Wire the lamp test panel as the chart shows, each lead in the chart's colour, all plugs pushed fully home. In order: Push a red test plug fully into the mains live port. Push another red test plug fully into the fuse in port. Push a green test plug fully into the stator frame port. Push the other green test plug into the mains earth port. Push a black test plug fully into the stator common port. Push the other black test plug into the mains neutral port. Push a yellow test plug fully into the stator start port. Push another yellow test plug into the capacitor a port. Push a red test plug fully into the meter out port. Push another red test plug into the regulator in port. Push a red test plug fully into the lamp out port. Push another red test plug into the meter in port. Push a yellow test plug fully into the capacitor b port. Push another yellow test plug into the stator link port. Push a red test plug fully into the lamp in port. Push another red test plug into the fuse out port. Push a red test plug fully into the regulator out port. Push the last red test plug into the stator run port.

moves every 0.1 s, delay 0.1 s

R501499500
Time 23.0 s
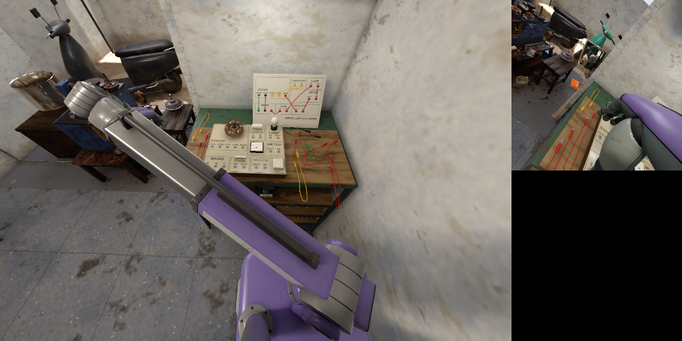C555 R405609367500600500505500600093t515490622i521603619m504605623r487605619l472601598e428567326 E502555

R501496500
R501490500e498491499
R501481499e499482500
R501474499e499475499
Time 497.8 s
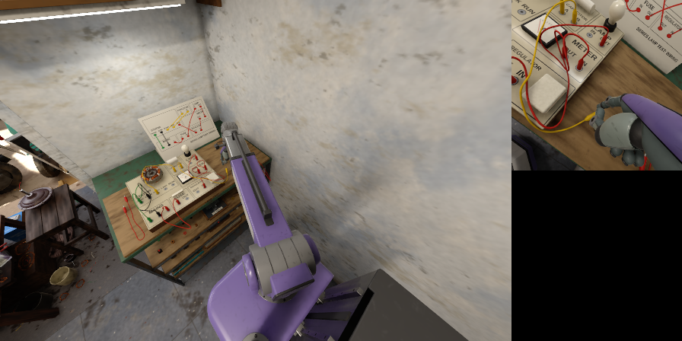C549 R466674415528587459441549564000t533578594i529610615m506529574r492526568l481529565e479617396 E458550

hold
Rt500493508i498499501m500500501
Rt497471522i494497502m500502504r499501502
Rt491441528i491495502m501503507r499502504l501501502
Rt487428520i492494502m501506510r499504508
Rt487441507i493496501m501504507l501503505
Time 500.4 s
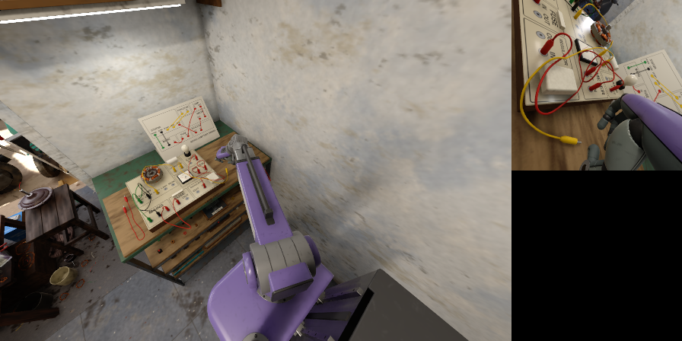C549 R459677422508597524402503521010t517526604i518567605m506536587r491531578l482532570e490625383 E458550

R499511500521486503500t500502499i500496499m500500499r500500499
R499511500522488503500t501500500i500499500m500501500
R500512500520490502500t500500499i500499499
R501512499517492501500t500501500i500502500
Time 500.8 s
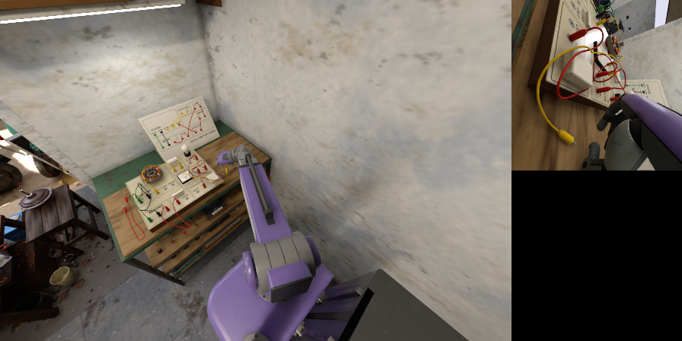C549 R458682423495584554400495498006t517529604i518564605m506536586r491531578l482532570e494634376 E458550

R501511500511495500500i500501500
R500509500506497500500
R500506500
R500502499
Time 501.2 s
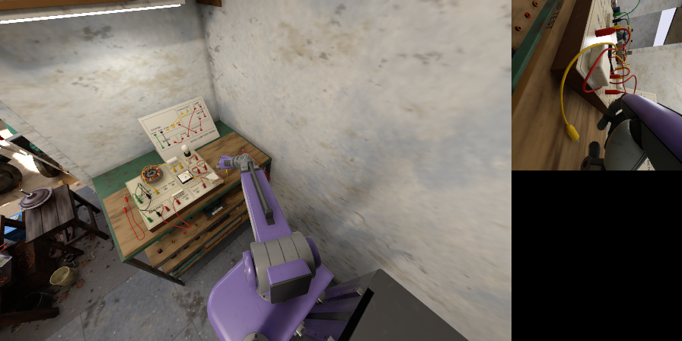C549 R458686424489574567401495490006t517530604i518566605m506537587r491531578l482532570e496641372 E458550

hold
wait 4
R500500500
R499500500
hold
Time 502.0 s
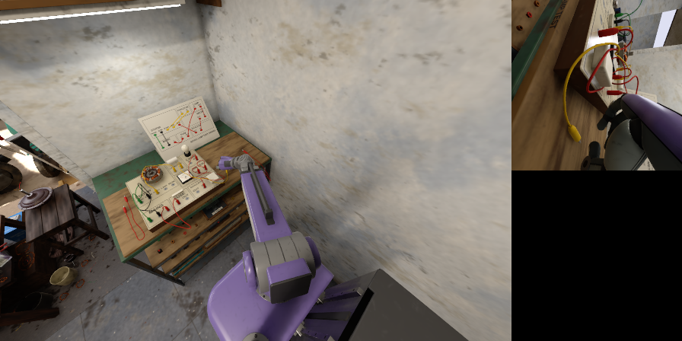C549 R458687424489573567401495489006t517530604i518566605m506537587r491531578l482532570e496642372 E458550

hold
hold
R501506499
R501512499
R501517500
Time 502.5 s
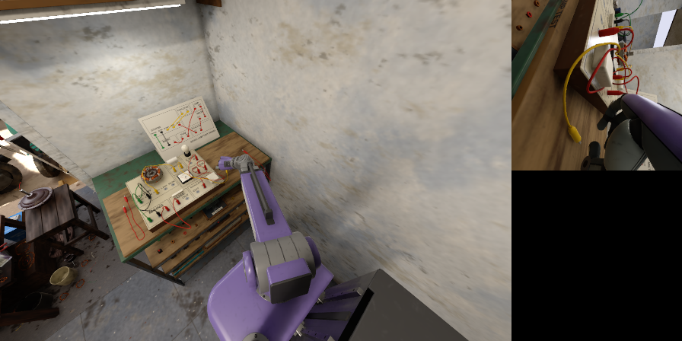C549 R457688424489573567401495489006t517530604i518566605m506537587r491531578l482532570e496643372 E458550

R501517500
R501514500
R500510500
R500508500
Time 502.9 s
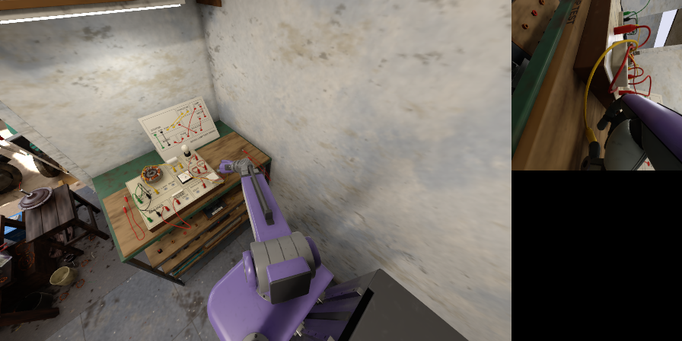C549 R458694424489573567401495489006t517530604i518566605m506537587r491531578l482532570e496648373 E458550

R500507499
hold
Rt501499501
Rt501502501i500497500
